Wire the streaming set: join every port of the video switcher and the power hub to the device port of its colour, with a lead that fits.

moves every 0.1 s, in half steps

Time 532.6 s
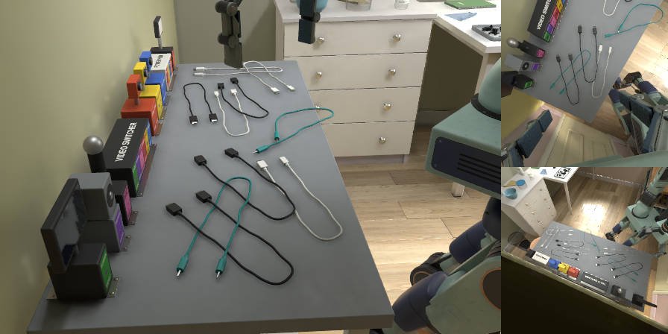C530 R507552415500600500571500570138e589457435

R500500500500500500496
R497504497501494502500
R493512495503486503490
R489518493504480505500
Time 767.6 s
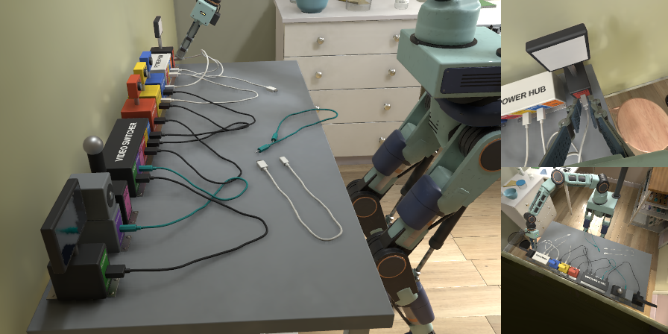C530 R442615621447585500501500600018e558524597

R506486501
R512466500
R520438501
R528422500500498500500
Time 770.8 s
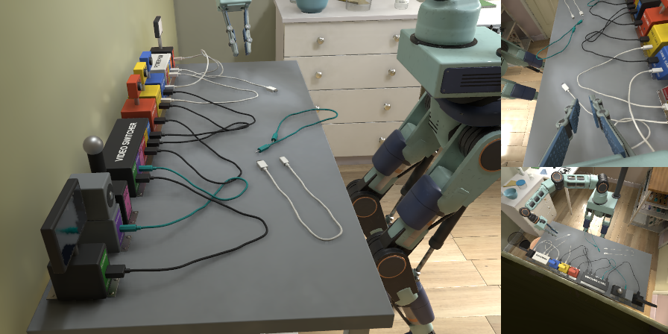C530 R491603588516583446404500471024e564532604

R528508476500462498500e485506490
R530506476500462500500
R532510474498464500500
R534514472498464498500
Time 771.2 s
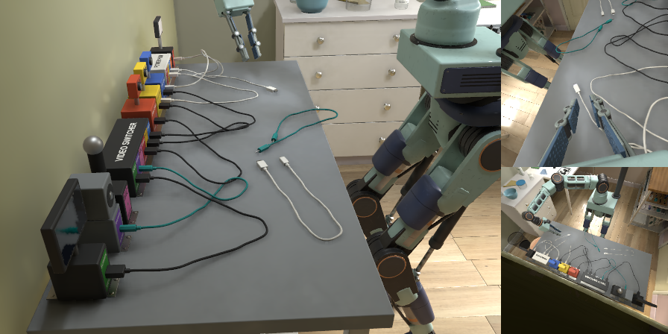C530 R498605582531582452416500445027e562533602

R541526465500468498500
R548534462500474500500
R541532469500486500500
R525526477
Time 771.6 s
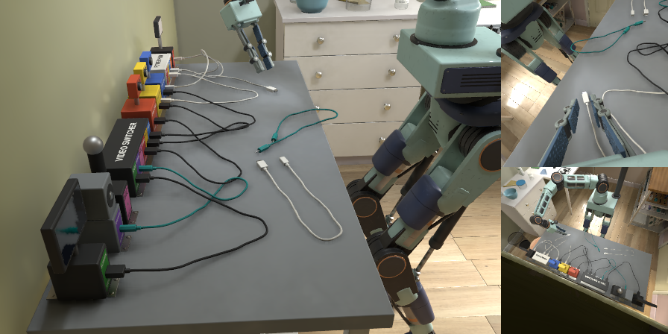C530 R507611575540582459428500430027e564532604

R512514489
hold
R500500500
hold
hold
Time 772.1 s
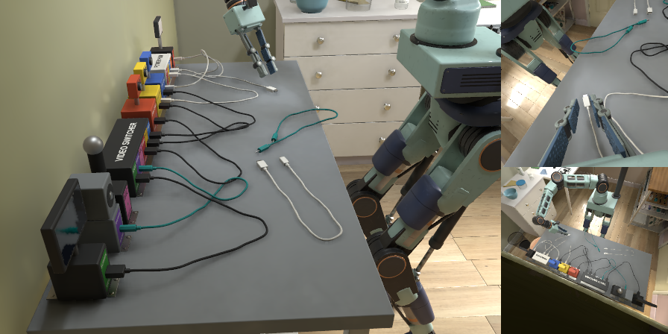C530 R508613573540582459428500430027e565533604

hold
R502512500500500500497
R502524498500502500500e501520504
R503534496500504498500
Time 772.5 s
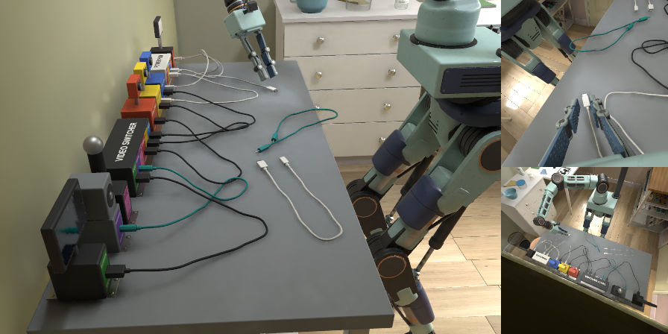C530 R508616573540582459428500431024e565535605

R503538496500504498500
R500534498
R500524500
R500512500
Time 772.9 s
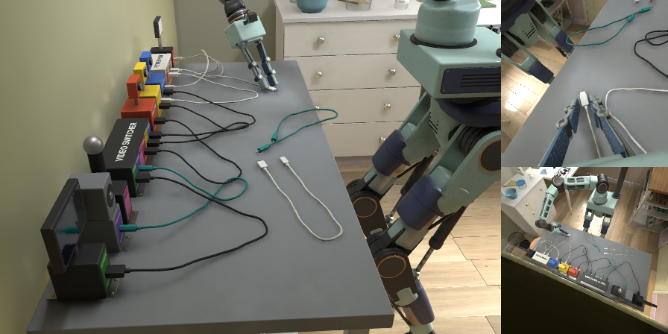C530 R509623573540582458427501432024e565539605

hold
R500502500502500500476
hold
hold
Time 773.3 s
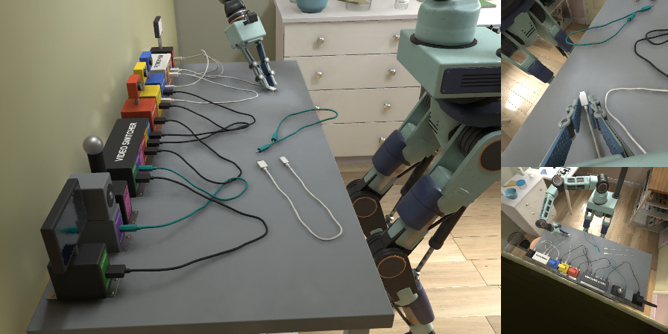C530 R509623573540582459427502432016e565539605

hold
hold
hold
hold
hold
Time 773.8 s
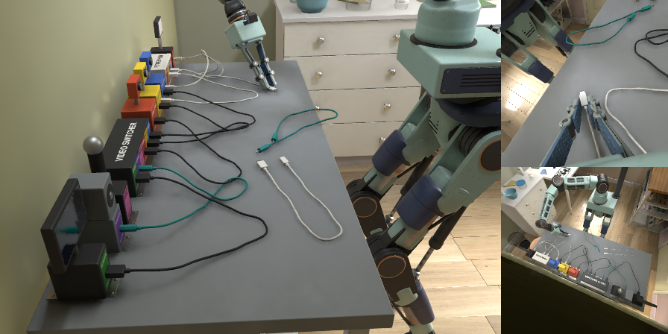C530 R509623573540582459427502432015e565539605

R498482502500506500500
R495462503500512500500
R491440509500522500500
R484430512500530500500e531470512
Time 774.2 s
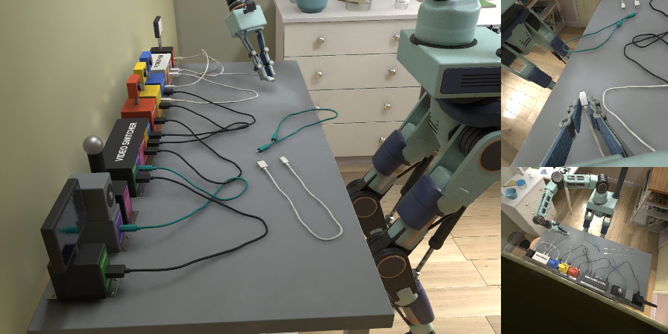C530 R507613574534582454419502442015e567534606

R480436515500536500500e531474512
R477454517498536500500
R473468519498538500500
R471478518500540500500
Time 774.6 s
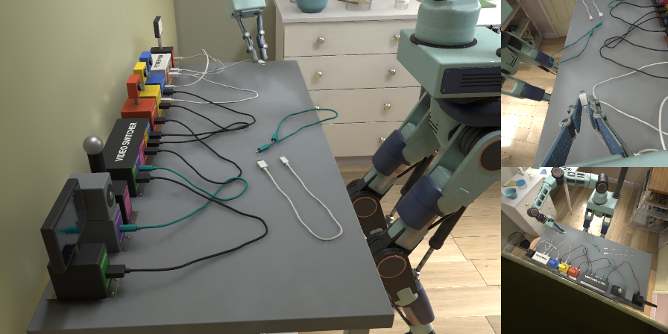C530 R502604578522582447407502464015e573529608

R471486518500538502500
R471492520500538502500
R473494521500538500500
R473494521500538500500
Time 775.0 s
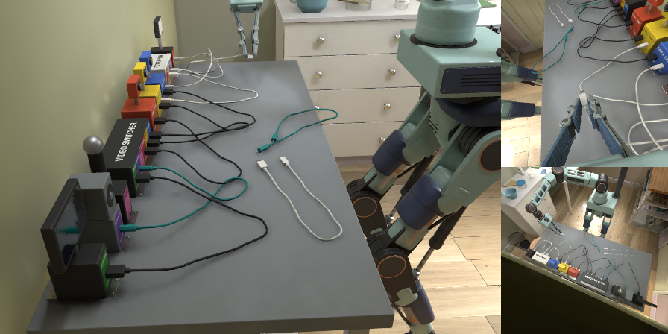C530 R495602582504582443400502496015e578527610

R471494520502540500500
R471494520502538500500e527494508
R471492518500538502500
R471492520500540502500
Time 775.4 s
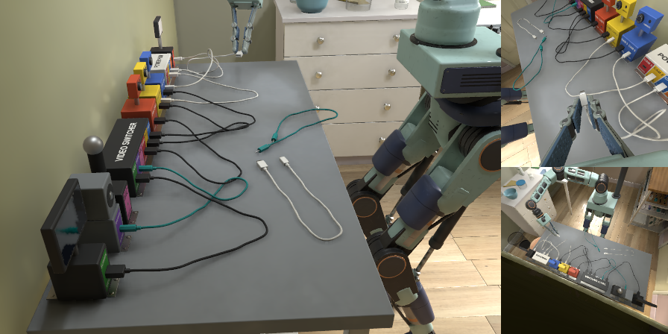C530 R489600587486582445403501525015e583525611

R473492521500538500500
R471494518500538500500
R471496520500538500500
R473494521502538500500
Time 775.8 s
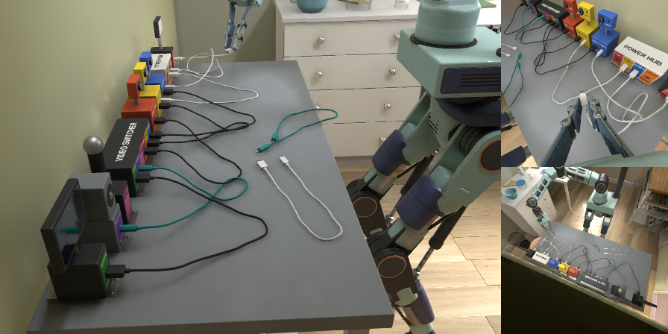C530 R483599591472582451415501552015e587521612

R471492520502540500500
R471492518500538500500
R471492520500538500500
R471494520502538500500
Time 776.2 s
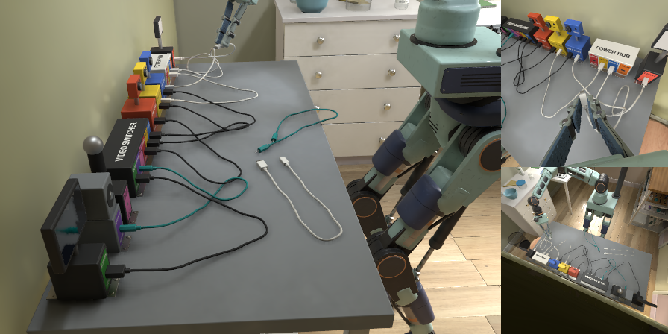C530 R476597596459583462434501575015e589515610

R471494520502538500500
R471494518500538502500
R469496518500538502500
R469498518500538500500e481466477
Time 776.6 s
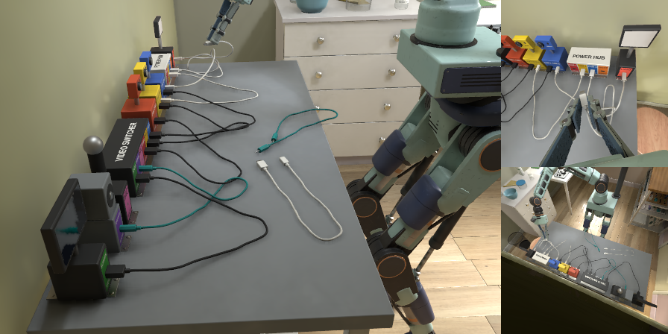C530 R470596600449582476458501591015e587508606

R465504517500538498500e470466472
R459512517502538498500e458468466
R449526515502538500500
R444540512502536500500
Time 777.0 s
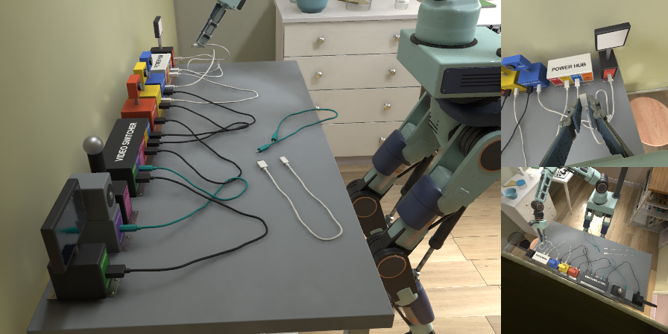C530 R461599603445583489482501598015e578502600

R445556507502528500500
R449564505502518500500
R459564502500508500500
R468554500
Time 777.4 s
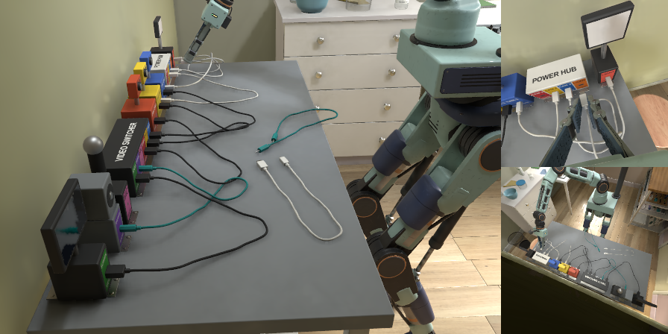C530 R450612604444583497497501600015e563508595

R478534499
R484512498
hold
hold
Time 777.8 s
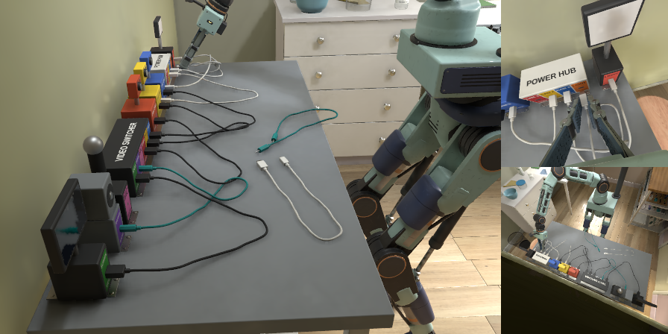C530 R447617604444583498497501600015e560512594

R500500500
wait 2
R496498501500502502500
R492496501499502506500
R490498499
R490500499
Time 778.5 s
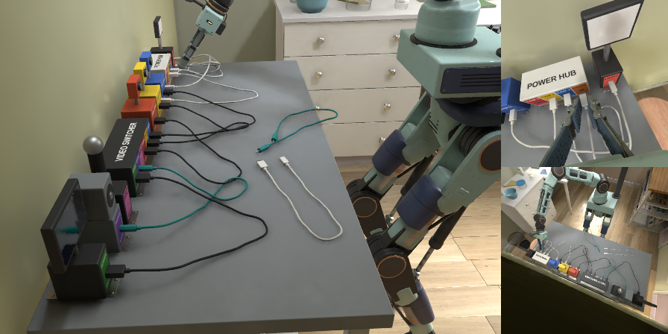C530 R445616604442582498498501600015e560512594

R486498500
R484498500
R480498499
R474496498502502502500
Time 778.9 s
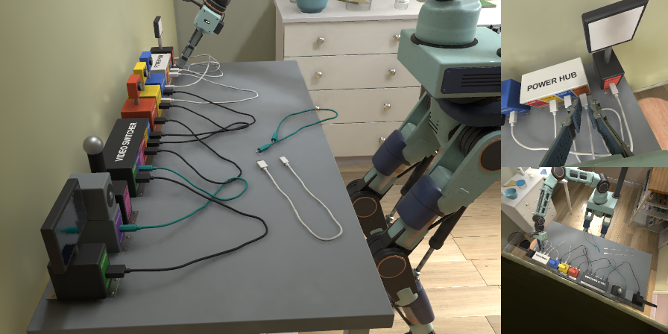C530 R444616604444583497497501600015e558514594

R468494500
R464494499
hold
R466494499
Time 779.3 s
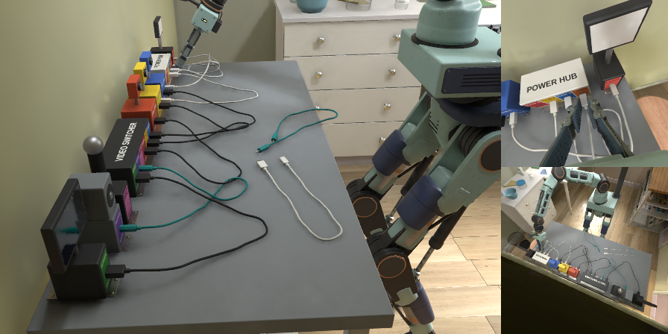C530 R443616604446584498498501600015e556514592

hold
hold
hold
hold
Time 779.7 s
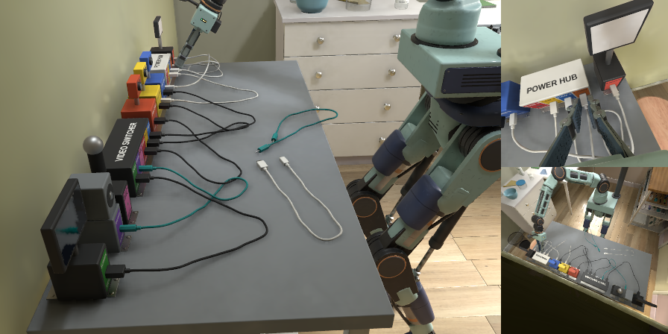C530 R443616604446584498498501600015e556514592

hold
hold
hold
R488494500
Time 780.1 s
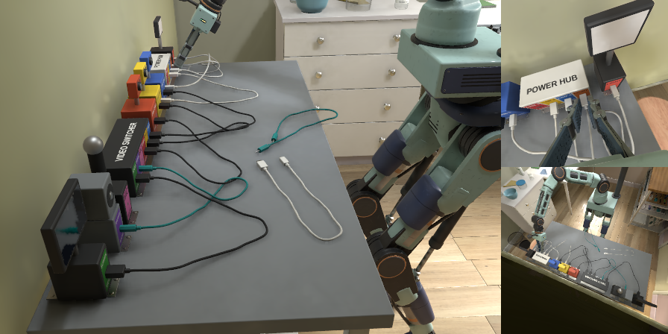C530 R442616604445584498498501600015e556514592

R500494500
R504494501
R506494501
hold
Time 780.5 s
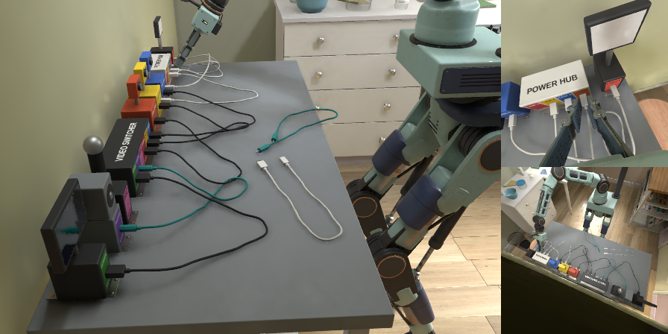C530 R443616604443582499498500600015e557513593

hold
hold
R504492501500500502510
R502492500500500502507
hold
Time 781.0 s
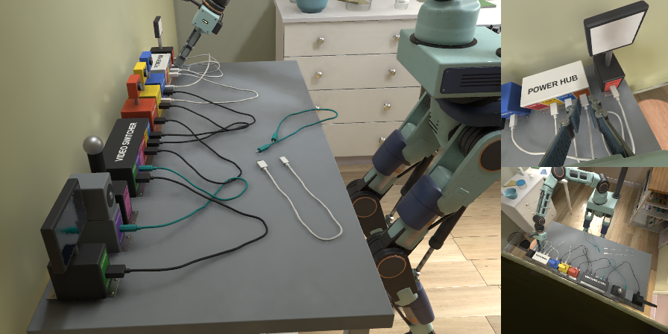C530 R443615604442581499498501600019e558512593

hold
hold
R500502500
hold
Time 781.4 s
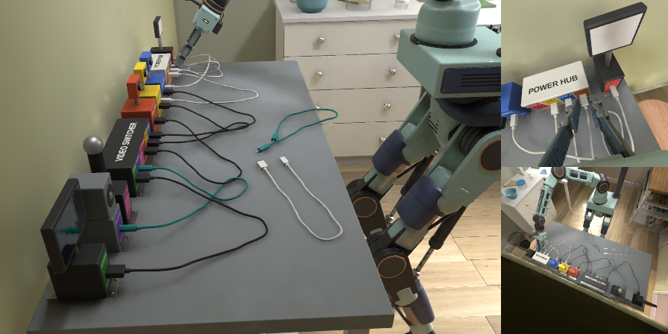C530 R443615604442581498498501600022e558512593

hold
hold
R508484501
R516466500
R531444494500502500500
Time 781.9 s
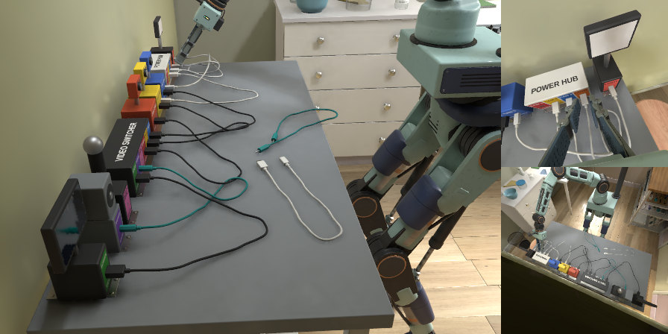C530 R444613604442581499498500600022e560509593

R541434479500504498500
R546450446500512498500
R544478417500520498500
R539496404500524498500
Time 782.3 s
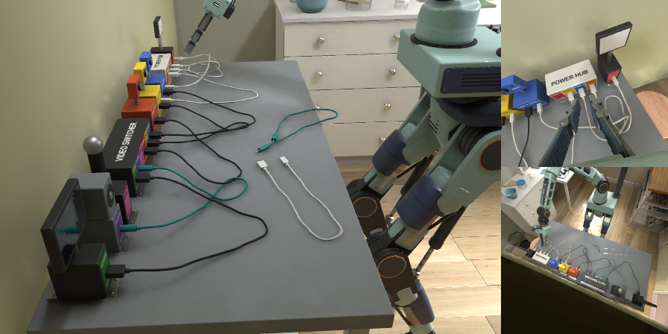C530 R454601593442581504507500600022e563490581

R537502408500524498500
R534504416500524500500
R531502420500522500500
R529502423500520498500
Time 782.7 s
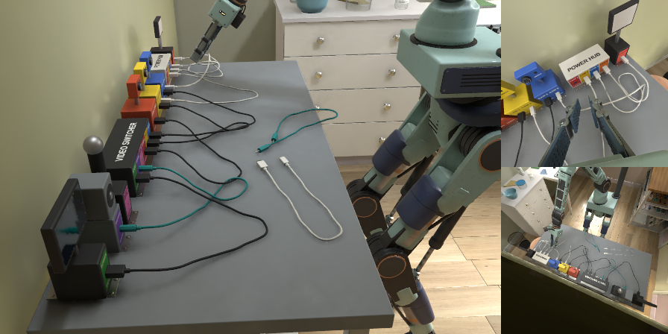C530 R461602574443581514524501597022e556478550

R529504421500520498500
R530504417500520498500
R531504418500522498500
R531504419500522498500
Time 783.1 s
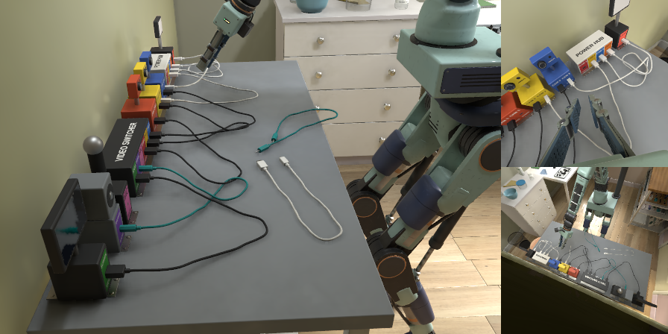C530 R468602557446582522539501592022e555475522

R532504412502522498503
R533504408502524498500
R536506402502524498500
R536504400502524500500
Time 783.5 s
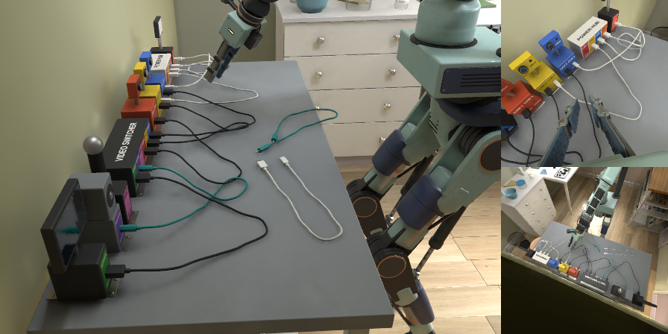C530 R475603537452582531555501584025e562479491

R538504396500526500500
R537504394500526498500
R536504398502524498500
R536506400502524500500
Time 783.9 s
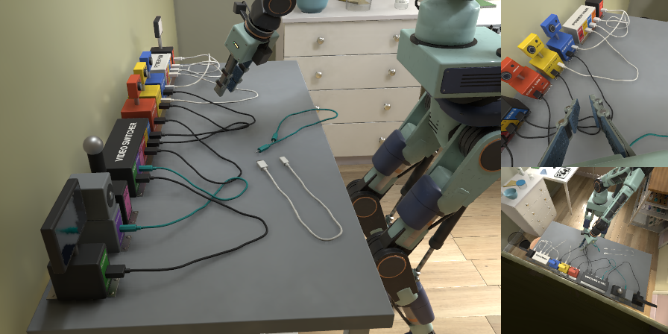C530 R484604515459582540570500571025e577490466

R538506398500526500500
R538504400500526500500
R536504402500526500500
R536504398500526498500
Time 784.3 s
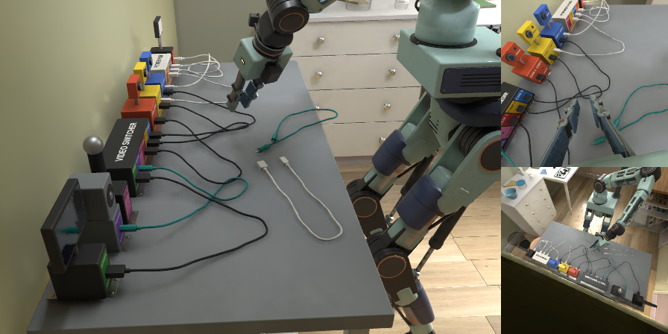C530 R492605492467582547583501556025e590502452

R536506400500524498503
R536508402500524500500
R535514404500522500500
R533526410500518500500
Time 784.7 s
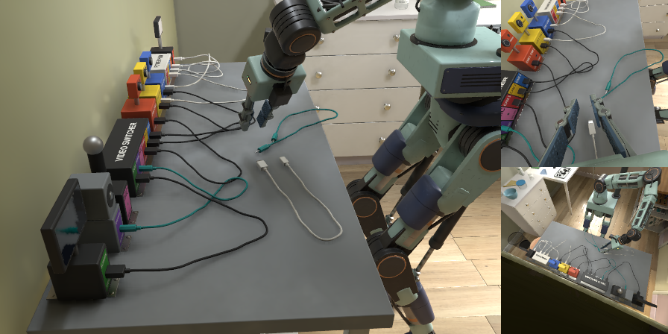C530 R500606470476582553592500540028e596512445

R529534423498512498500
R519532448
R512524469
R506512487500500500500
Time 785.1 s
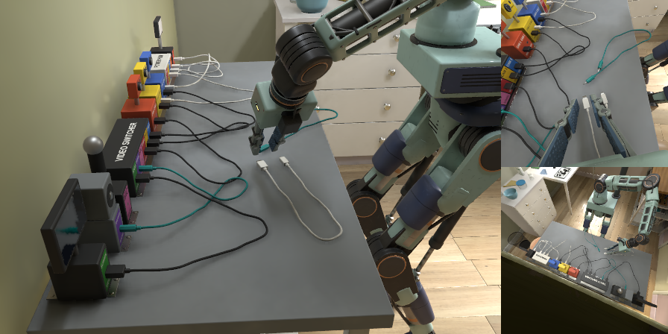C530 R505613458480582554594500535028e596519443

R501504496
hold
hold
hold
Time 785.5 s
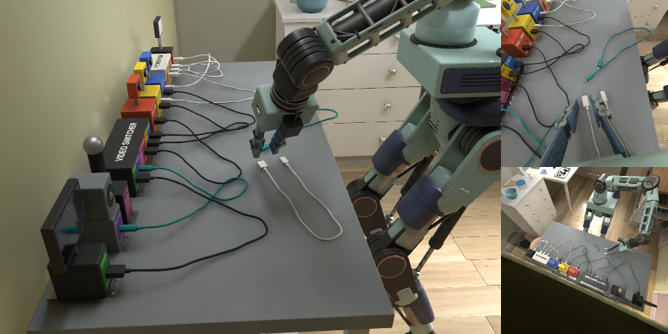C530 R505613457480582554594500535028e596520443

R497510504498500500496
R495522505498502500500
R493534507
R493538505498502500500
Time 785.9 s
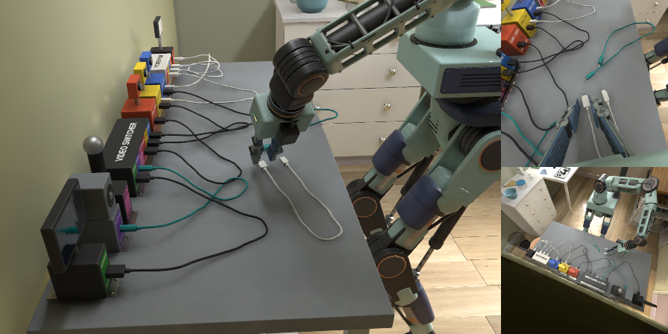C530 R504619458481582554594500534024e594522442

R495530503
R500522502
R502512500
hold
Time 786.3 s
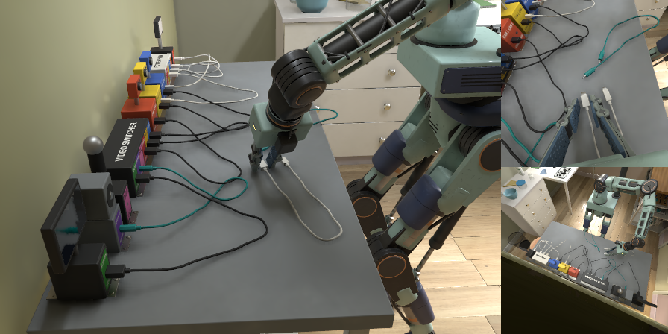C530 R504623459481583553594500534024e593524442

R500502500500500500490
R500502500500500500490
R500502500500500500478
hold
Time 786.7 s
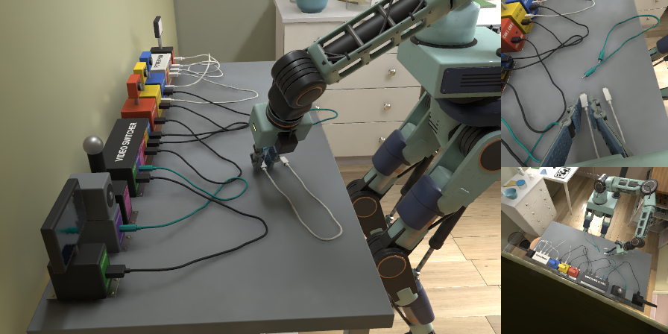C530 R504623459481583553594500534015e593525442

hold
hold
hold
hold
R497484508
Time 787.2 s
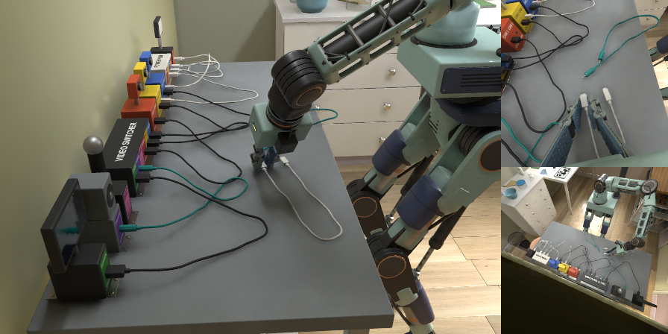C530 R504623459481583553594500534015e593525442

R492464517
R483440532500496500500
R475430549500492498500
R463434564500486500500
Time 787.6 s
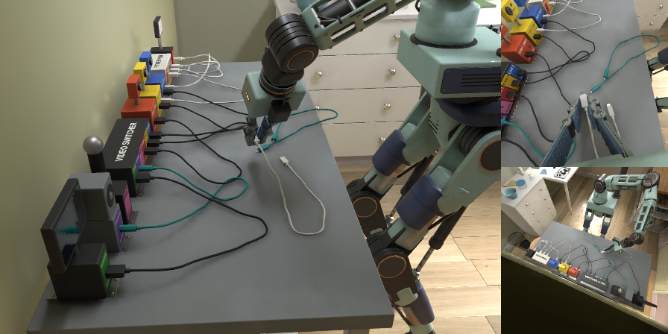C530 R500610467479583552593500538015e592515445

R453450574500478500500
R444468581502468500500
R440484583502464500500
R438492584500462500500
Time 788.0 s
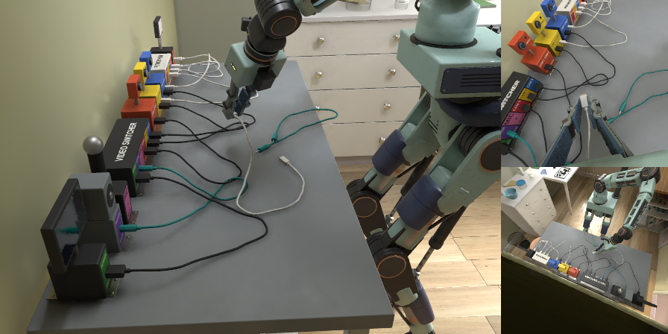C530 R487603485468583546581499559015e588504451

R440494585500462500500
R445496591500464502500
R453498592500466502500
R460498598500466500500
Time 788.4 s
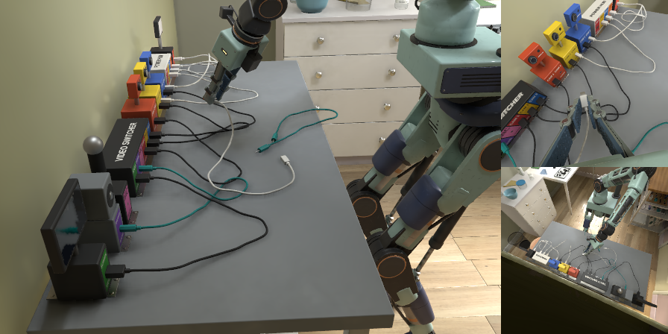C530 R477603502457583537565500576015e576492464

R466500602498468500500
R470502599498470500500
R472502599500472500500
R475500593500474500500
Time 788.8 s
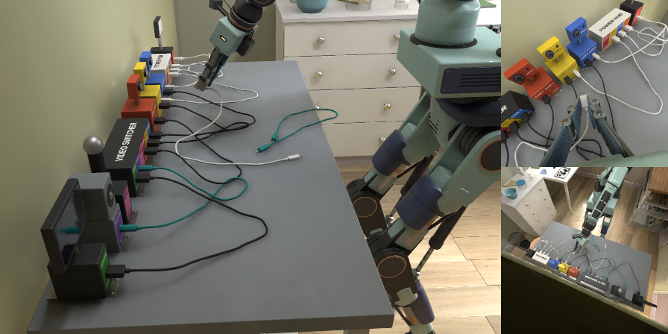C530 R469603527449583525543500590015e562481489

R476500590498474500500
R476500586498476500500
R476500584500478500500
R479500582500478500500
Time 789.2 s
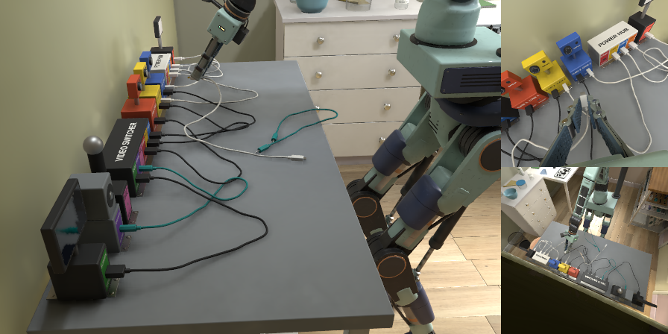C530 R464604546446583515526499596015e554476518

R479500580498478500500
R479500582498478500500
R479504582498478502500
R476506586498478502500
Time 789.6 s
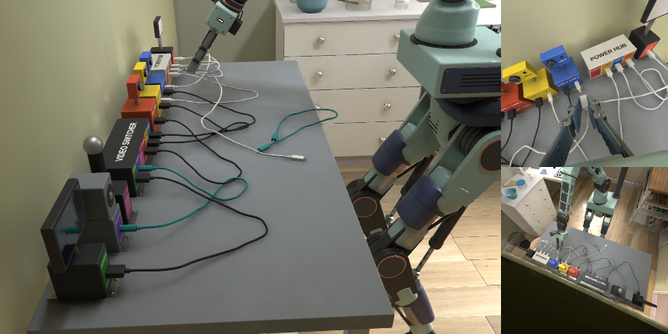C530 R459604561445583507512500599015e554479549

R474508585498478502500
R468526572500482502500
R465546550500488502500
R465556521500494500500
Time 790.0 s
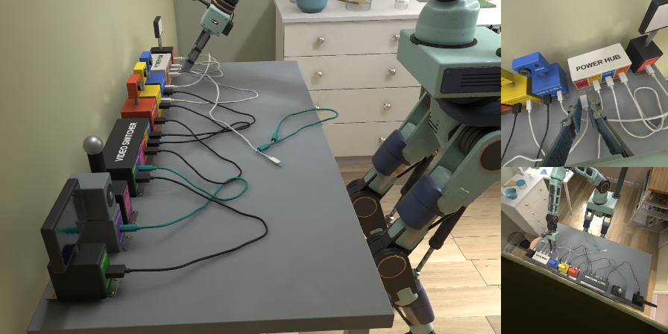C530 R453609576444583499498500600015e556491573

R469550506
R478528499
R486510498
hold
